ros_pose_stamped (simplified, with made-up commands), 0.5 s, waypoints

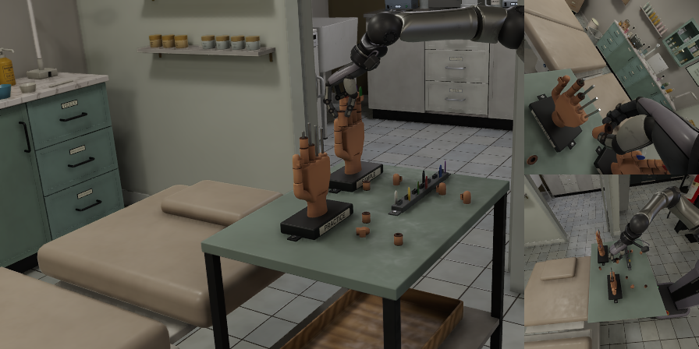R 564 -85 1106, -1 0 -100, 99 16 -1, 12, tips 12 28 104, 20 52 105, 5 53 105, -8 35 47. Base. Camera -180 1204 1468, 57 -76 -31, -81 -58 -8
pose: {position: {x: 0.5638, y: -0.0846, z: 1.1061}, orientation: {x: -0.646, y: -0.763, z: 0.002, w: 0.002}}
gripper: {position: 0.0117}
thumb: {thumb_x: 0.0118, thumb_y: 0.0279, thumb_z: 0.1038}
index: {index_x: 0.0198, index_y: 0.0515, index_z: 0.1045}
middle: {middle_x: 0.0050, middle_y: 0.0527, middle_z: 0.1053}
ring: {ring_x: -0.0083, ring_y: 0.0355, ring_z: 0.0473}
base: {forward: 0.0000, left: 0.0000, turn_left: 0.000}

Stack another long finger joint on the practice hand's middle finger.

pose: {position: {x: 0.6025, y: -0.0103, z: 1.1511}, orientation: {x: -0.658, y: -0.753, z: 0.001, w: 0.002}}
gripper: {position: 0.0000}
thumb: {thumb_x: 0.0116, thumb_y: 0.0349, thumb_z: 0.1018}
index: {index_x: 0.0194, index_y: 0.0491, index_z: 0.1038}
middle: {middle_x: 0.0046, middle_y: 0.0478, middle_z: 0.1029}
ring: {ring_x: -0.0083, ring_y: 0.0356, ring_z: 0.0471}
base: {forward: -0.0001, left: 0.0000, turn_left: 0.000}
